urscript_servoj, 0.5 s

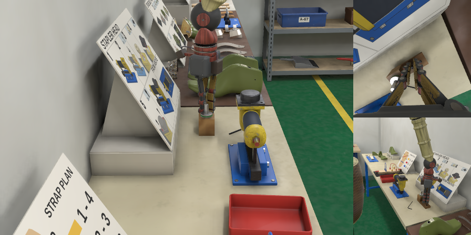R joints 9 42 38 77 0 21 -161, 609 -89 839, 2 0 -100, -47 -88 -1, 7. Torso joints 395. Base. Camera 583 1171 1355, 8 -92 -39, -100 -7 -3
servoj([0.1557, 0.7410, 0.6656, 1.3422, 0.0057, 0.3694, -2.8105])
rq_move(241)
set_torso([0.395])
set_base([0.000, 0.000, 0.0000])

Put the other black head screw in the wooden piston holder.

servoj([0.1554, 0.7508, 0.6671, 1.3358, 0.0053, 0.3640, -2.8054])
rq_move(255)
